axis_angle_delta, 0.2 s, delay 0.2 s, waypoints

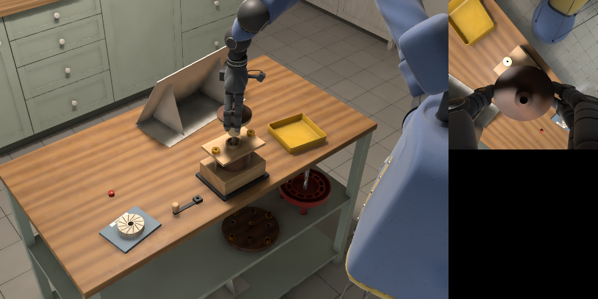R 645 -121 1116, 1 0 -100, -38 93 0, 99, tips 0 -63 177, 15 59 178, -15 59 178. Camera 24 1093 2122, 36 -67 -64, -87 -49 1

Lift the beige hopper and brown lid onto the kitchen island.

position: 0.0 0.0 4.5; rotation: 0.35 0.26 -0.90 0.7; gripper: 8.4; thumb: 0.0 2.2 -0.1; index: 0.0 -1.6 0.0; middle: 0.0 -1.8 0.0
